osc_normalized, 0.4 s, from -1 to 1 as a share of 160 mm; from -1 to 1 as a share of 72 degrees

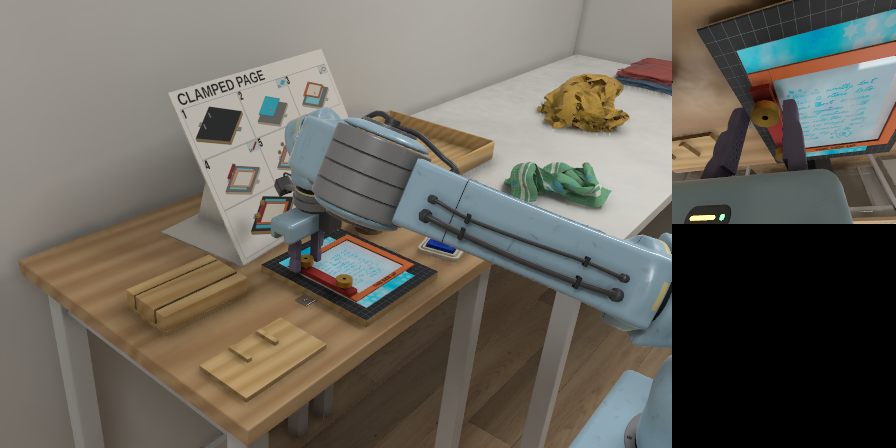R 654 -19 842, 1 0 -100, -1 -100 0, 36. Camera 44 682 1383, 56 -69 -46, -76 -65 5

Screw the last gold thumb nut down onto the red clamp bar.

[0.082, 0.049, 0.002, 0.000, -0.001, 0.705, 0.01]
